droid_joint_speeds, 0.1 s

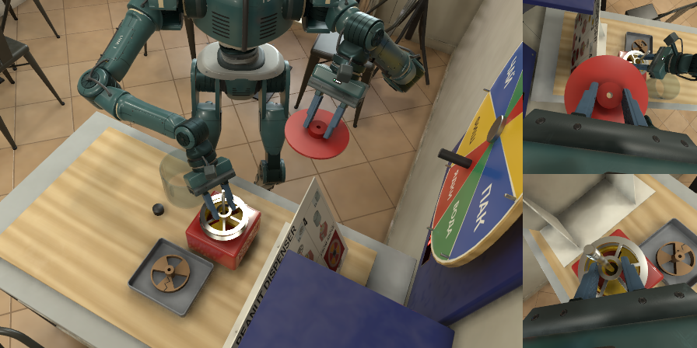R joints 66 31 -71 94 -128 63 29, 590 -60 171, 53 33 -78, 54 -84 0, 37. L joints 79 36 -41 102 -105 101 18, 522 146 402, 45 -34 -83, -60 -80 0, 39. Torso joints 432. Base. Camera 1078 -46 1037, -56 8 -82, 5 100 6

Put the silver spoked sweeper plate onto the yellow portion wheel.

[-0.02, -0.01, -0.01, -0.02, -0.02, -0.03, -0.01, 0.75, 0.00, 0.00, 0.00, 0.00, 0.00, 0.00, 0.00, 0.73, 0.000, 0.000, 0.000, 0.00]
